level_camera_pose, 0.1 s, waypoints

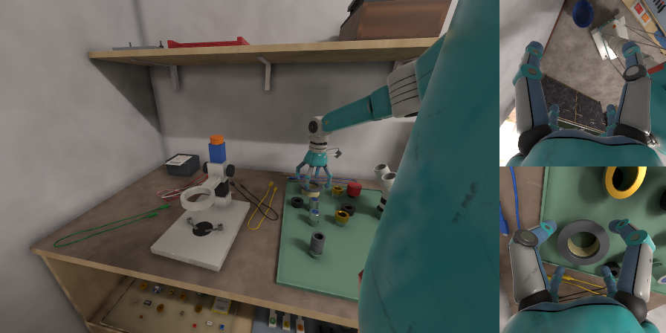R 243 343 630, 0 100 1, -59 1 -81, 96, tips 0 -55 123, 54 0 123, 0 55 123, -54 0 123. L -420 -143 -153, 3 100 -3, 36 2 93, 126, tips 0 73 123, 73 0 123, 0 -73 123, -73 0 123. Base. Head -53 24. Camera 403, 0 41 91, 100 0 0
R561586407500600501441501419096t500500500i500500500m500500500r500500500 L395464212503600497536502593126t500500500i500500500m500500500r500500500 B500500500 E500500

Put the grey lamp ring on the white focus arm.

R561589407499600501441500419096 L395464212503600496536502593126 B501500500
